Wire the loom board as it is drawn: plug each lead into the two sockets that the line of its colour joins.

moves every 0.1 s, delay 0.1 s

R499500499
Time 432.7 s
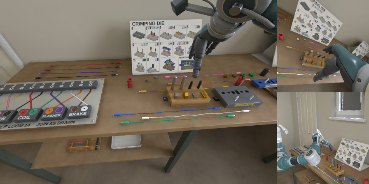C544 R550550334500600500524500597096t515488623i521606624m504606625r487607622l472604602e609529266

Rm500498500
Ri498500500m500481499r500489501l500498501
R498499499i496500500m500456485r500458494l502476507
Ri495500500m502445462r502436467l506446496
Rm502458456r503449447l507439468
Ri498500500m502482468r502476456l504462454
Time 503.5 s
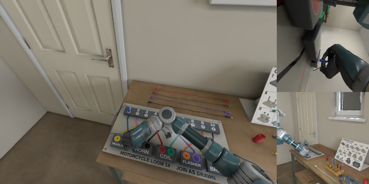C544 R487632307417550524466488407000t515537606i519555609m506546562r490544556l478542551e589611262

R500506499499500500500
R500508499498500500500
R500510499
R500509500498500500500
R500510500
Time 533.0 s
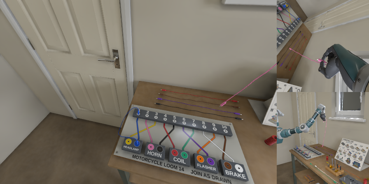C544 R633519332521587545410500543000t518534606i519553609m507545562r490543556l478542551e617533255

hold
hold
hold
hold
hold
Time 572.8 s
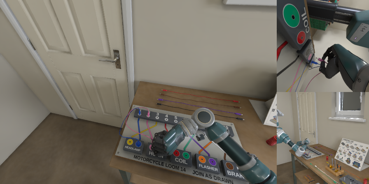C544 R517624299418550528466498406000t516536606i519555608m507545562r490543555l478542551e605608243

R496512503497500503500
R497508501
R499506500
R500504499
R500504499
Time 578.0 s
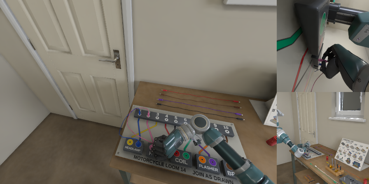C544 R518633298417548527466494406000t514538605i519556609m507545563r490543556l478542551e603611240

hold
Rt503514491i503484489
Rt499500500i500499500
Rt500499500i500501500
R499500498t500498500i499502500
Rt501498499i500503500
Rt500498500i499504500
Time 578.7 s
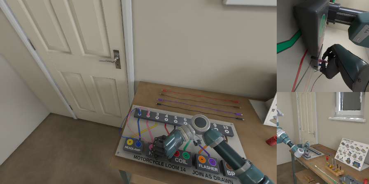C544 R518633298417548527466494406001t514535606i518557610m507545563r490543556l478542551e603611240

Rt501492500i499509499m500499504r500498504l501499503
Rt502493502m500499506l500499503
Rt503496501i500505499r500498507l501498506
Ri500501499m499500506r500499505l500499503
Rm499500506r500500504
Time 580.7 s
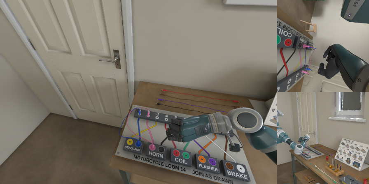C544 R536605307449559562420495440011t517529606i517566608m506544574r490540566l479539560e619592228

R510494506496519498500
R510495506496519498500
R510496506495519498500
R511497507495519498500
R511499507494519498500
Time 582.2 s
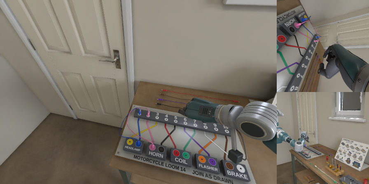C544 R560603319518583553407497537011t517529606i517566608m506544574r490540566l479539560e624581226

R513500508492518504500
R513500508492518504500
R514499508493518505500
R514499508493517506500
R514499508493517506500
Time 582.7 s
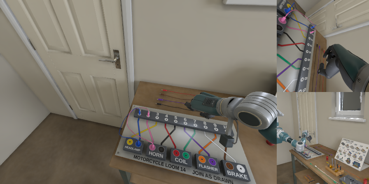C544 R568603323525591533424497565011t517529606i517566608m506544574r490540566l479539560e623583231

R514499508493517507500
R514499508493518507500
R514499508494517508500
R514499508494517508500
R514499507495517509500
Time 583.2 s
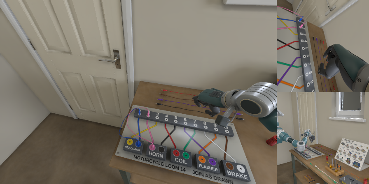C544 R575603327520597515448497585011t517529606i517566608m506544574r490540566l479539560e622583235

R515499507495517509500
R515500507496517510500
R515500507496517510500
R514500507497516510500
R514499507498516511500
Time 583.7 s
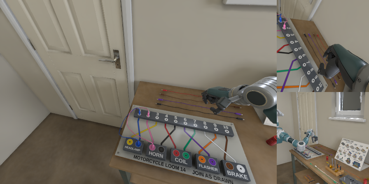C544 R583603330505600503477499597011t517529606i517566608m506544574r490540566l479539560e621584237

R514500506499516511500
R515500506499517511500
R515500505499517511500
R515500505500516511500
R515500505501516511500
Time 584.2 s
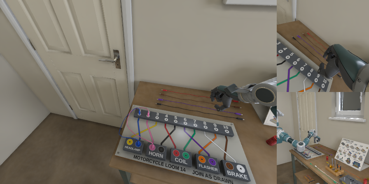C544 R590604333485599502506499600011t517529606i517566608m506544574r490540566l479539560e621585235

R515500505502516511500
R514500505502516511500
R514500505503516511500
R512500504503515510500
R510500503503513508500
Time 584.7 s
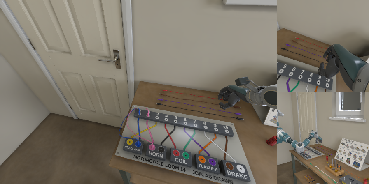C544 R598604337468594512534500594011t517529606i517566608m506544574r490540566l479539560e621586232

R506500502502508505500
R502499500502504502500
R500499499501501501500
hold
hold
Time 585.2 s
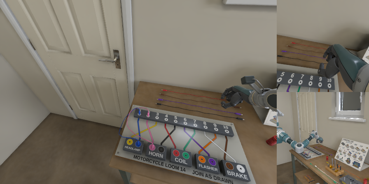C544 R600604338463591518544500590011t517529606i517566608m506544574r490540566l479539560e621587229

hold
R498499500 B500498500
B498494500
B496489500
B493482500
B492476500
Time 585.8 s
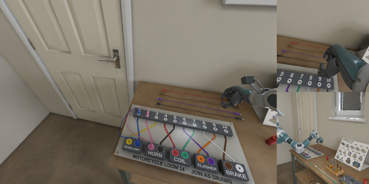C544 R600604338463591518544500590011t517529606i517566608m506544574r490540566l479539560e621587229

B490470500
B488465500
B486461500
B485457500
B484454500
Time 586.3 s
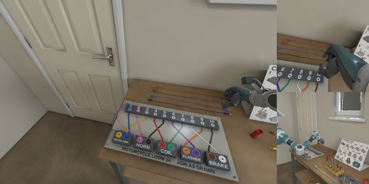C544 R601604338463591518544500590011t517529606i517566608m506544574r490540566l479539560e621587229

B483451500
B483449500
B482447499
B482447500
B482447500
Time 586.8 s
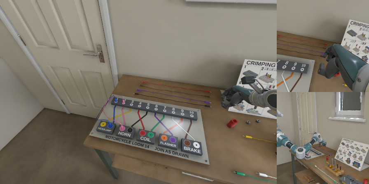C544 R600604338463591518544500590011t517529606i517566608m506544574r490540566l479539560e621587229

B482448500
B482450500
B483453500
B485456500
B486459499
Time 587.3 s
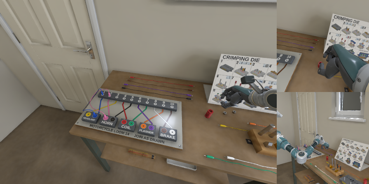C544 R600604338463591518544500590011t517529606i517566608m506544574r490540566l479539560e620587230

B488463500
B489469500
B491474500
B493480500
B495486500
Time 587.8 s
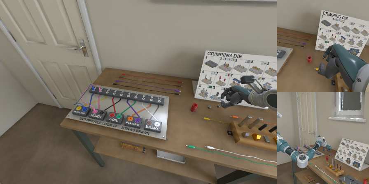C544 R600604338463591518544500590011t517529606i517566608m506544574r490540566l479539560e620588230

B497492500
hold
hold
hold
hold
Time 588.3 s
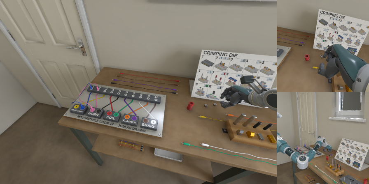C544 R600604338463591518544500590011t517529606i517566608m506544574r490540566l479539560e621588230

hold
R499509499
R499521500
R499535501
R499543502
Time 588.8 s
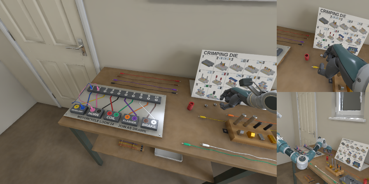C544 R600608338463591518544500590011t517529606i517566608m506544574r490540566l479539560e620589229

R499548502
R499545502
R499536501
R499526500
R499516500
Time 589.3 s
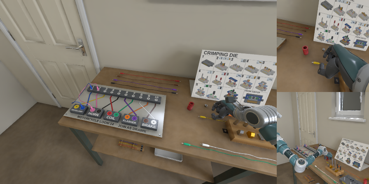C544 R600630339463591518543500590011t517529606i517566608m506544574r490540566l479539560e617596226

R499510500
hold
R499502499
hold
hold
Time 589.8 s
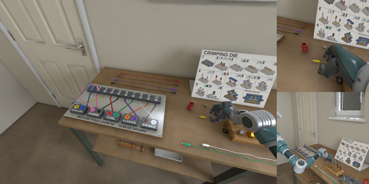C544 R600635339463591518544500590011t517529606i517566608m506544574r490540566l479539560e616598226

hold
hold
hold
R498498500
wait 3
R495506503
R492513506
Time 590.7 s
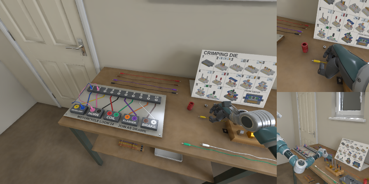C544 R600635340463591518544500590011t517529606i517566608m506544574r490540566l479539560e616598226

R489518509499500500500
R490518509
R492515506
R496511502500501499500
R498509500
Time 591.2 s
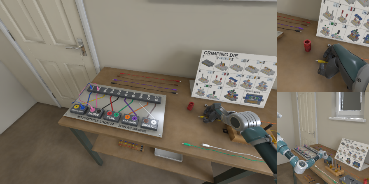C544 R596644343463591517544501590011t517529606i517566608m506544574r490540566l479539560e612603230

R499508500
R499505500
hold
hold
Rt500505500i501495500
hold
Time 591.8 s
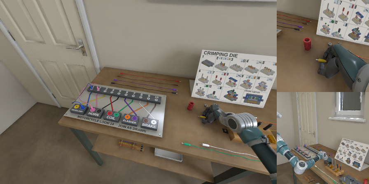C544 R596646344464592517544500590011t518529606i517566608m506544574r490540566l479539560e611604231

R498502499
Ri500495500
Ri500495500
Ri500495500
Rt499502500i500495500
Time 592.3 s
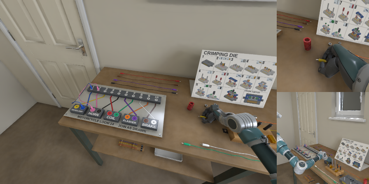C544 R596646344464592518544500590003t518533606i518559608m506544574r490540566l479539560e611605231

Rt499503500i500495500
Rt499504500i500498500
R499502499t500503499i501497498r500500499l500500499
Rt501507496i502493495m500500497r500500497l500500498
Rt501510494i502490493l501500497
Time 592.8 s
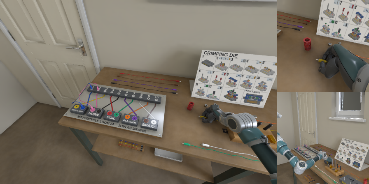C544 R596646344464592518544500590000t518535606i519556608m506544574r490540566l479539559e611605231

Rm500500497r500500497
Rt500511495i502490495m500500497r500500497l501501497
R498498499m500500497r500500497
R498494499m500500497r500500497l500500498
R499489499m500500497r500500497l500500498
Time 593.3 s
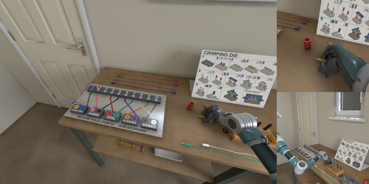C544 R596646344464592517544500590000t518536606i522555607m506544569r490540561l479540555e611605231

R499484499t502507496i498494496m500500497l500500498
R499482499t502504498i497497498m500500497r500501497l500501498
R499482499m500500497l500501498
R499487499m500501498
R498493499i500496498m500501498r499501499l500501499
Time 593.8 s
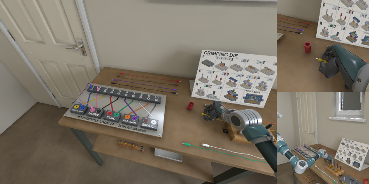C544 R596639343464592517544500590000t518535606i520555607m506544564r490541557l479540552e612602231

hold
hold
Rr500502499l500501500
R499495500500498499500
R498486500499495498500
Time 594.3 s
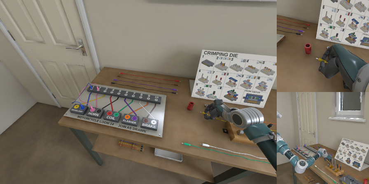C544 R596638343464592517544500590000t518535606i519555607m506545562r490542556l478542551e613602231

R498473501498491495500
R498463501497487492500
R498456501497484491500
R497452500498483490500
R496451500498483490500
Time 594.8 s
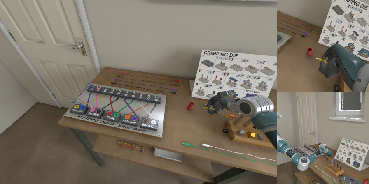C544 R596624344470595508528501596000t518535606i519555607m506545562r490543556l478542551e616595236

R496451500499483490500
R496451500499483490500
R496451499500483489500
R496451498500482489500
R496452497501482490500
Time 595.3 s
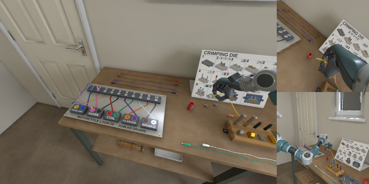C544 R596599344487599500498500600000t518535606i519555607m506545562r490543556l478542551e618584246

R497452497502483490500
R497452496503483490500
R496451495503483490500
R496452495503483490500
R496452495504483490500
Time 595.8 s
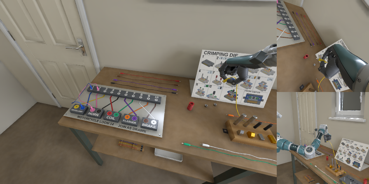C544 R595575343505600502467500594000t518535606i519555607m506545562r490543556l478542551e617573255

R496452495505483491500e498473512
R497452495506483491500
R497452495506483491500
R497453495506483492500
R497452495507483492500
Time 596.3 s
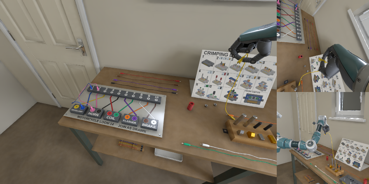C544 R595550341519597514440500580000t518535606i519555607m506545562r490543556l478542551e616559262

R497452494507483493500
R497452493508483493500
R497453494508483493500e494471504
R498455494508484494500e496468499
R498460494507486495500e495473499
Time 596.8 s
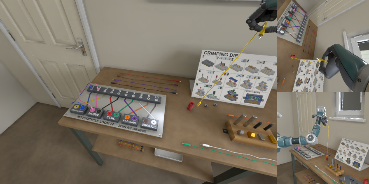C544 R594526340523592533418500558000t518535606i519555607m506545562r490543556l478542551e612545266

R499468495506489496500t501506497e494481501
R498479498504492498500t501505498i500496499e495488502
hold
R498498499501499500500
Rt501506497i501495497
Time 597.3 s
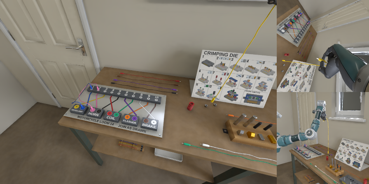C544 R594512339521587545409500542000t519536606i519555608m506545562r490543556l478542551e610535267

hold
B501502500
B502508500
B505517500
B508527500
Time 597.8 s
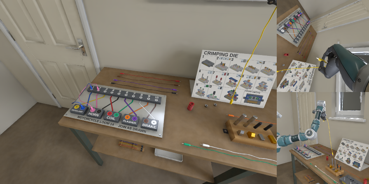C544 R594512339521587545410499543000t519536606i519555608m506545562r490543556l478542551e609536267

B511537500
B514545500
B516552500
B518558500
B519563500
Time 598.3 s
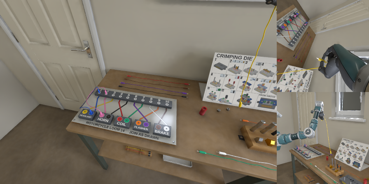C544 R594512339521587545409500543000t519536606i519555608m506545562r490543556l478542551e609536267

B520567500
B520569500
B521570500
B521569500
B520567500
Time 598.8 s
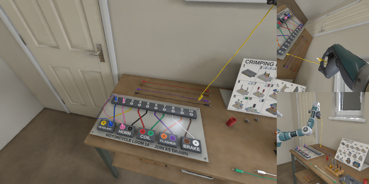C544 R594512339521587545410500543000t519536606i519555608m506545562r490543556l478542551e610536267

B519564500
B518560500
B517554500
B514547500
B512539500
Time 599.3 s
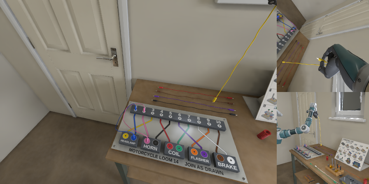C544 R595512339521587545410500543000t519536606i519555608m506545562r490543556l478542551e611536266

B509531500
B506521500
B503511500
hold
hold
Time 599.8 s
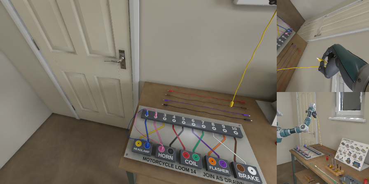C544 R595512339521587545410500543000t519536606i519555608m506545562r490543556l478542551e611536266

hold
hold
hold
hold
hold
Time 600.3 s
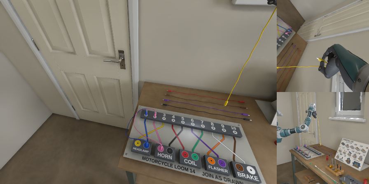C544 R594512339521587545410500543000t519536606i519555608m506545562r490543556l478542551e610536267

hold
Rt500505498i501494498
R496499500
R487499504501499500500
R476499508501498499500
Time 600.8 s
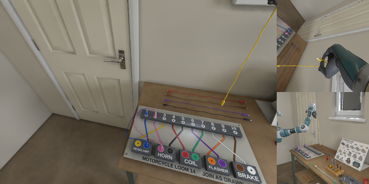C544 R594512339521587545410500543000t519536606i519555609m506545562r490543556l478542551e610536267

R464500514502497499500
R454500518503496498500
R448500520503496498500
R446499521503495499500
R446499521503495499500
